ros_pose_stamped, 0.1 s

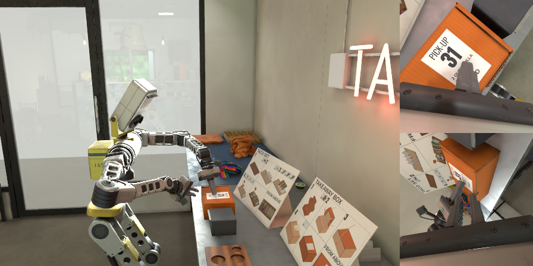R 391 -180 150, 63 61 -47, -55 -8 -83, 14. L 492 -75 101, 22 -45 -87, -90 -45 0, 0. Base. Camera 366 -1575 757, 4 97 -22, 100 -4 -2
right_pose: {position: {x: 0.3914, y: -0.1801, z: 0.1502}, orientation: {x: -0.724, y: 0.461, z: -0.118, w: 0.499}}
right_gripper: {position: 0.0142}
left_pose: {position: {x: 0.4920, y: -0.0754, z: 0.1014}, orientation: {x: 0.821, y: -0.508, z: 0.220, w: 0.138}}
left_gripper: {position: 0.0000}
base: {forward: 0.0000, left: 0.0000, turn_left: 0.000}

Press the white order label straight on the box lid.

left_pose: {position: {x: 0.4806, y: -0.0761, z: 0.1064}, orientation: {x: 0.821, y: -0.509, z: 0.219, w: 0.138}}
base: {forward: -0.0001, left: -0.0001, turn_left: 0.000}
